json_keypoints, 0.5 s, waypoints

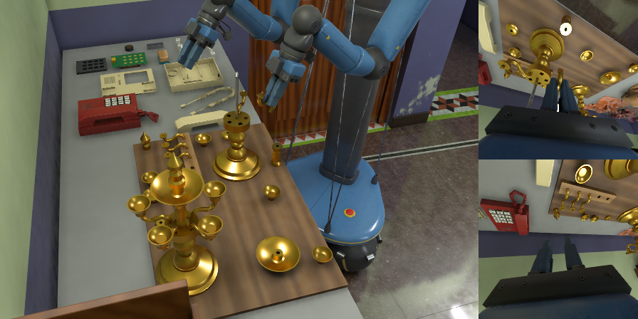R 510 -330 259, 63 -17 -75, 26 96 0, 26. L 534 -18 256, 39 -18 -90, 41 91 0, 10. Base. Camera 1438 486 955, -62 -42 -66, -56 83 0
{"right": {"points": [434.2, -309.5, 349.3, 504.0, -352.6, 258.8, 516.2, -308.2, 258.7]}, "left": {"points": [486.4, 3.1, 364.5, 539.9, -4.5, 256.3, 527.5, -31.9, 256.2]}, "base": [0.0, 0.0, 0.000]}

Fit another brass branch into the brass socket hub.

{"right": {"points": [434.4, -309.5, 349.3, 504.3, -352.5, 258.7, 516.4, -308.1, 258.6]}, "left": {"points": [614.1, -38.0, 363.8, 625.7, -30.9, 244.2, 619.9, -50.0, 244.2]}, "base": [0.1, -0.1, 0.000]}
